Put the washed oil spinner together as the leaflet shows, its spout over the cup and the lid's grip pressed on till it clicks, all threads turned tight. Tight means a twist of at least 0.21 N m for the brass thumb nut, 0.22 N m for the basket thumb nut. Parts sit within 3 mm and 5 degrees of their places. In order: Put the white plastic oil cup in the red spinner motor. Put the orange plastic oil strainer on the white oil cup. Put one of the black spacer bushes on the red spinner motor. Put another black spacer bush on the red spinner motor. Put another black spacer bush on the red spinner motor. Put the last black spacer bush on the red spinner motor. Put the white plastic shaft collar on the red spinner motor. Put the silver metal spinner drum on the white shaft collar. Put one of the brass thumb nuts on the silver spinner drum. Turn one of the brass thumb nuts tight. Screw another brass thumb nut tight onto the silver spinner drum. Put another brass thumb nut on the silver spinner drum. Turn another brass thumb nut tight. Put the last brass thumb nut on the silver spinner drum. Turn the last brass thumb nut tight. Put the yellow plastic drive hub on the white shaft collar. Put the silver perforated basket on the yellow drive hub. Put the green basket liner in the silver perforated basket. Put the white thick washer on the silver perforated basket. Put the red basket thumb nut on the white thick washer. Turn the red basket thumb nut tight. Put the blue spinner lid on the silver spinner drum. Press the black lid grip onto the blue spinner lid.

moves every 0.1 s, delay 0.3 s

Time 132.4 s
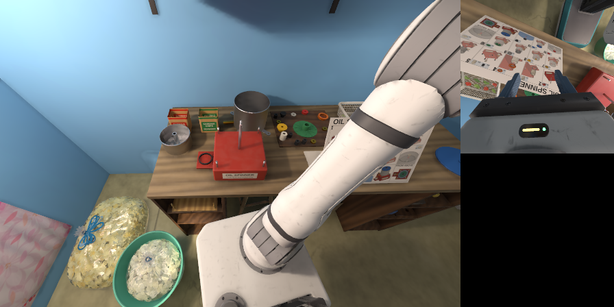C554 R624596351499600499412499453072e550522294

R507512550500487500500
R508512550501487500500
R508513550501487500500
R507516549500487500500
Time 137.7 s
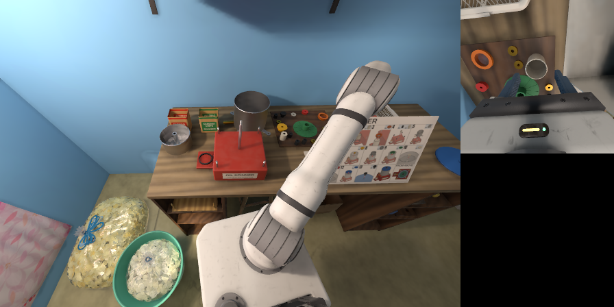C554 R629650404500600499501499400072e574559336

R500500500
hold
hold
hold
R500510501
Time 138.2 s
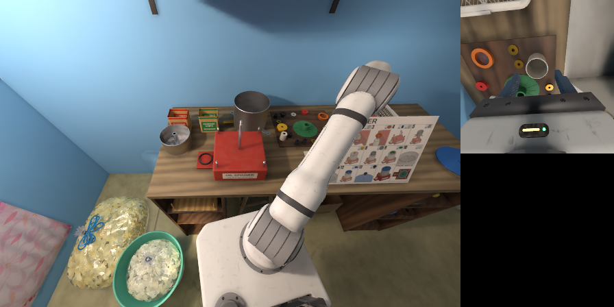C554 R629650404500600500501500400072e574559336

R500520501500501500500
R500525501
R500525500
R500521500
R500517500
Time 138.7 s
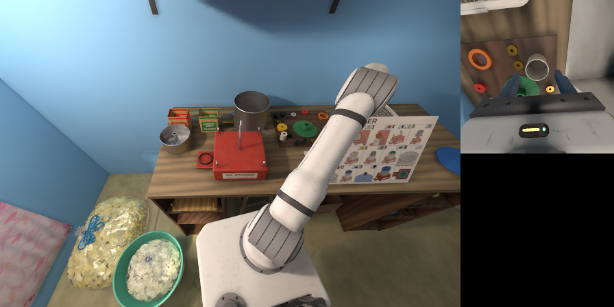C554 R629654404500600500501500400072e574560337

R500509500
R500503499
hold
hold
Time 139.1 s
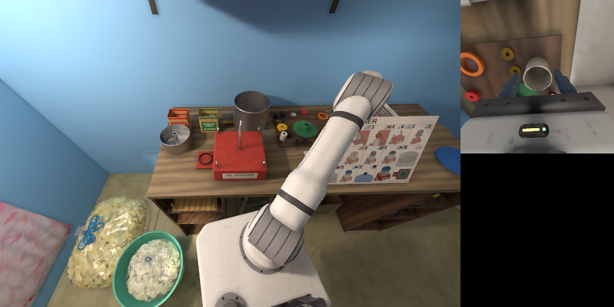C554 R629664404500600500501500400072e576564339

R500499500500500500481
hold
hold
hold
hold
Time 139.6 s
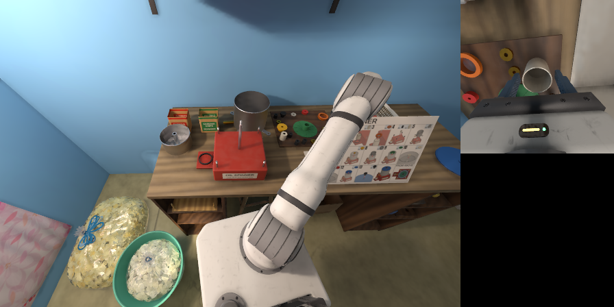C554 R629664404500600500501500400072e576565339

hold
R500497500
R500484500
R499469500
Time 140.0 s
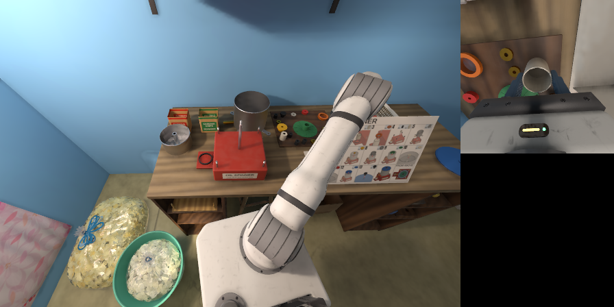C554 R629664404500600500501500400055e576565339

R492457500
R483453500
R471459499
R461468499
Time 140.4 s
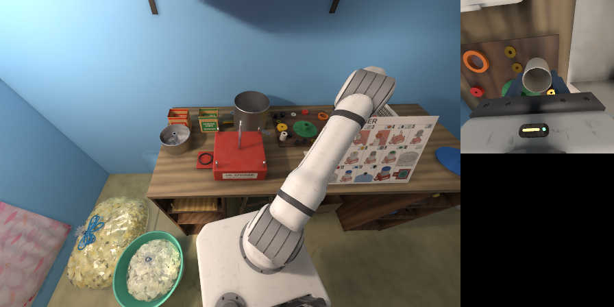C554 R629655404500600500501500400055e575562338

R453479500
R449486500
R448490499
R448491499
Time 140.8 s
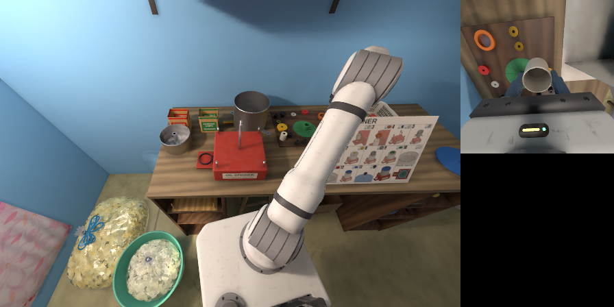C554 R615639404500600500501500400055e566549334

R448491500
R447491500
R447491499
R447491498
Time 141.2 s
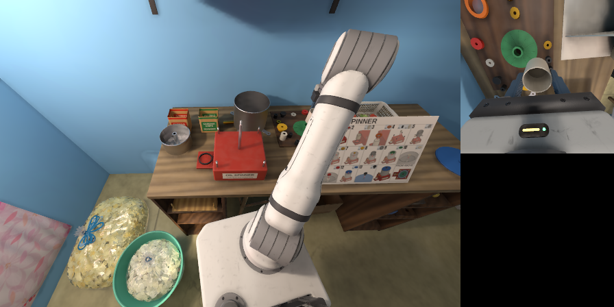C554 R592635404500600500500500400055e553540330

R448491497
R448492496
R448493494
R448494492
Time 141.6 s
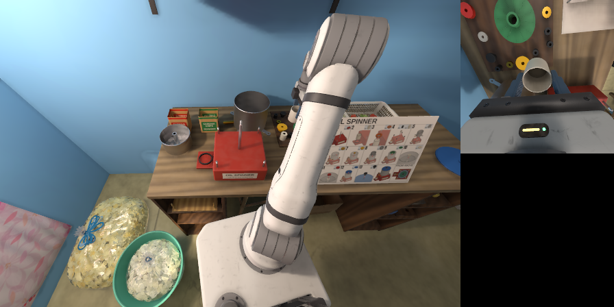C554 R569631404501600500501500400055e542533326

R448494489
R448494488
R448495487500501501500
R449496485
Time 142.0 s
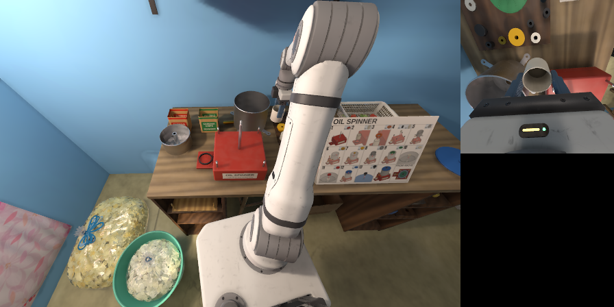C554 R547628401501600499501499400055e532528321

R450497483
R450497481
R451498480
R451498479
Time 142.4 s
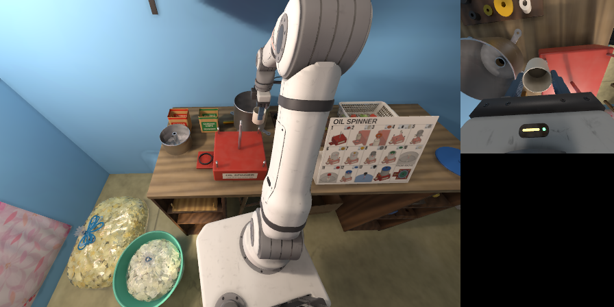C554 R524626396500600499500499400055e523524314

R452499478
R452499477
R452499477
R452499477
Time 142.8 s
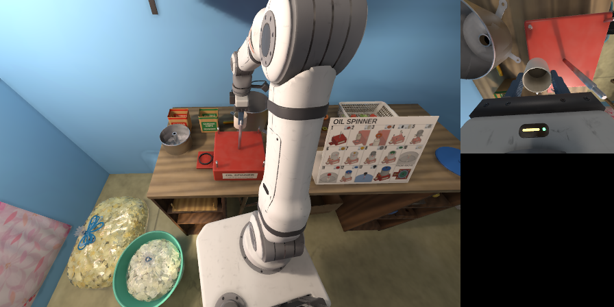C554 R503625387500600499500499400055e516522308

R452500478
R452502478
R455511479500500501500
R461522481
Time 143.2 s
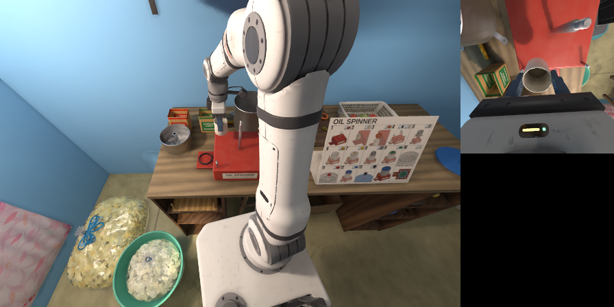C554 R482625377501600499500499400055e511520302

R474529488
R487529495
R496518498
hold
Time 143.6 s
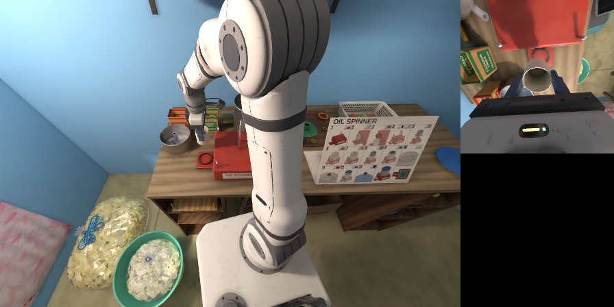C554 R464632369500600500499500400055e504521302

hold
hold
hold
R500500500
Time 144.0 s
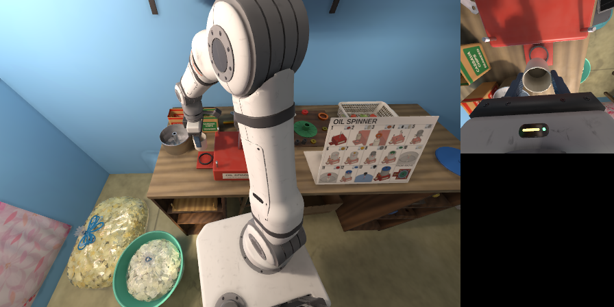C554 R462638368500600499499499400055e501523305

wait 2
R504514497
R507528494500501500500
R506534496
R502533499
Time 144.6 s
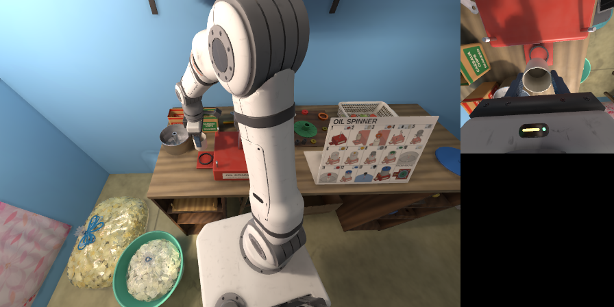C554 R462638368500600500499500400055e501523305

R500528500
R500523499
R500516499
R500511500
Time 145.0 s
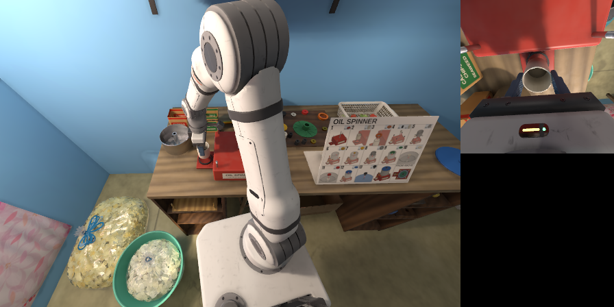C554 R464653367500600499498499400055e498526311

R500509500
R500509500
hold
hold
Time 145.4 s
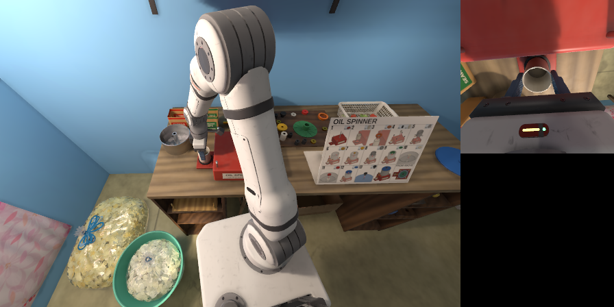C554 R464659367500600499498499400055e495529316

R500501500
hold
R500501500500500500519
hold
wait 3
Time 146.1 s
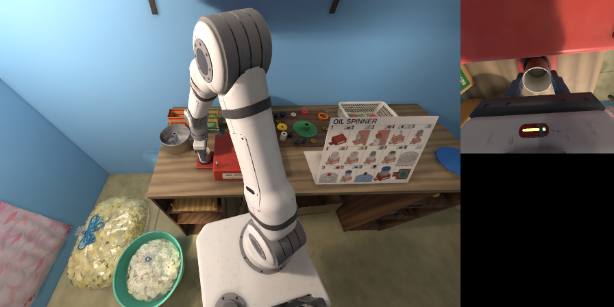C554 R464661367500600499498499400055e494530317

hold
R500496500
R501479500
R503461501500499499500
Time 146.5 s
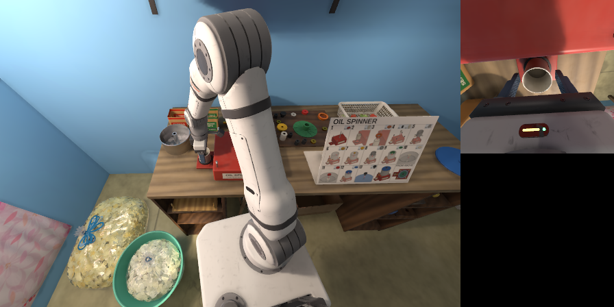C554 R464661367500600499498499400074e494530317

R512452506500498498500
R522454512500497496500
R534464519500496495500
R542475523500496495500
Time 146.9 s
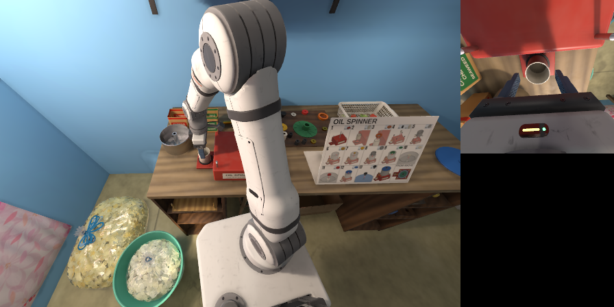C554 R465650367501600500499500400074e497527312

R547483526500496495500
R549488528501496495500
R549490528501496495500
R549490527501495495500
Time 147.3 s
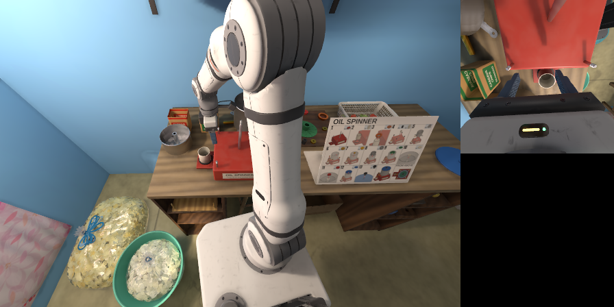C554 R480636375507600500505499400074e505522306

R549490528501495495500
R550491528501496495500
R550491528501496495500
R549491528501496495500
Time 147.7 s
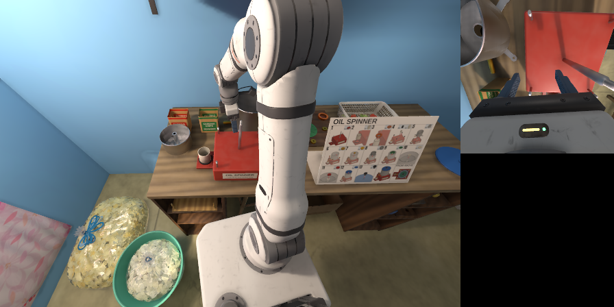C554 R502631387513599501512500401074e511523309

R550493527501496494500
R551496527501496494500
R551498526501496495500
R551500525502495495500
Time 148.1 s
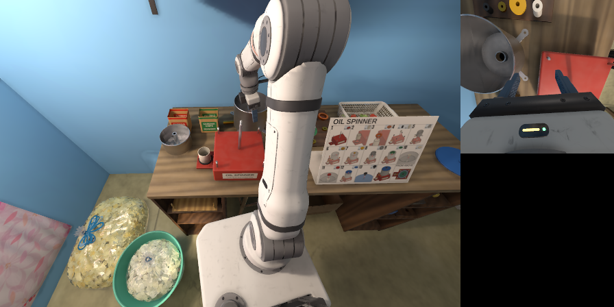C554 R523627399520598503518500402074e517525315

R551503525502495495500
R551505524502496495500
R551507524502496495500
R551509522502496495500
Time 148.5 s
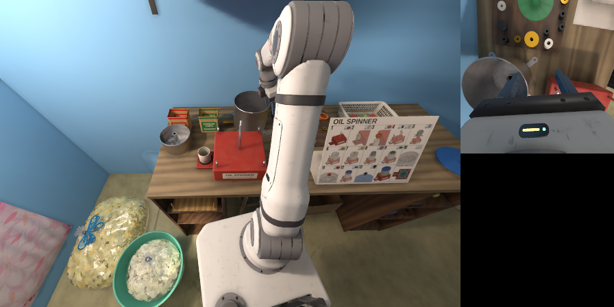C554 R545627409526596506524500403074e524528322

R551512521502495495500
R551515521502495496500
R550516521502496496500
R550517520501497496500
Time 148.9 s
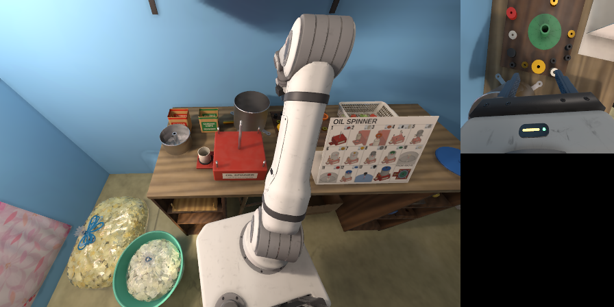C554 R568630419532594510530500405074e532534330

R550518519
R549519518
R549519518501500500500
R549518519
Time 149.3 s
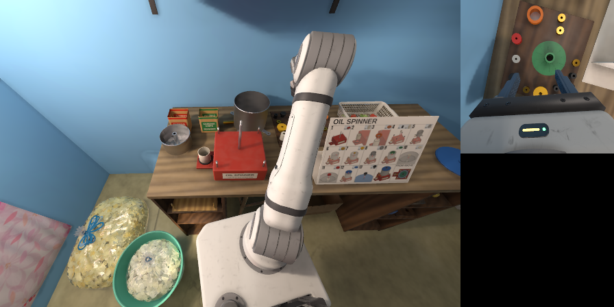C554 R590637427536592513536499407074e541542338

R549518519
R549519518
R548520517
R546522517
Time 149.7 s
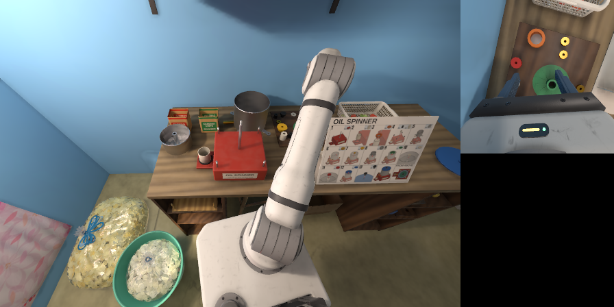C554 R612645435536592513535500407074e553556346

R535524514
R522524509
R510514504
hold
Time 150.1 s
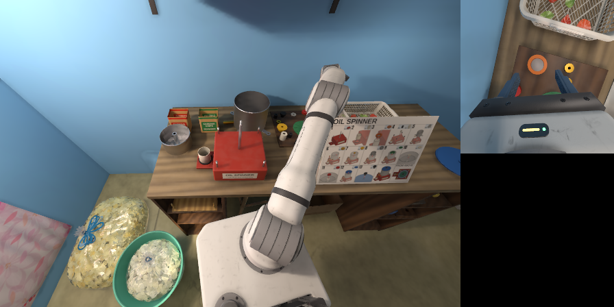C554 R632654442536592513536500407074e565577354

R500499500
hold
hold
R500500500
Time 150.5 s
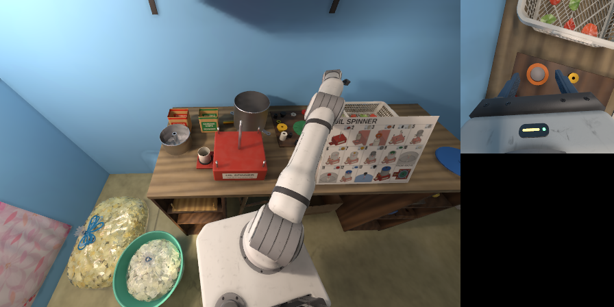C554 R636660443536592514536500407074e569588356

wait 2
R501512500
R501523500
R501527500
R500521500
